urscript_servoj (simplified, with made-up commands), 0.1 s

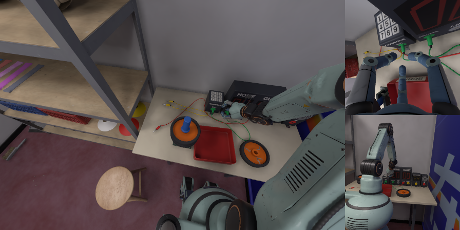R joints 14 24 126 105 29 26, 490 -15 915, 54 32 -78, -57 -55 -62, 29, tips 0 -23 147, 19 11 147, -20 11 147. Torso joints 272. Base. Camera 39 224 1506, 51 10 -86, 20 -98 0
servoj([0.2460, 0.4108, 2.2075, 1.8317, 0.5037, 0.4546])
rq_move(202)
set_thumb([0.000, -0.023, 0.147])
set_index([0.019, 0.011, 0.147])
set_middle([-0.020, 0.011, 0.147])
set_torso([0.272])
set_base([0.000, 0.000, 0.0000])

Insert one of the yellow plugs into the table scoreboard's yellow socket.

servoj([0.1691, 0.3725, 2.2035, 1.7271, 0.4814, 0.4978])
rq_move(201)
set_index([0.019, 0.012, 0.146])
set_middle([-0.021, 0.012, 0.147])
set_base([0.000, 0.000, 0.0001])
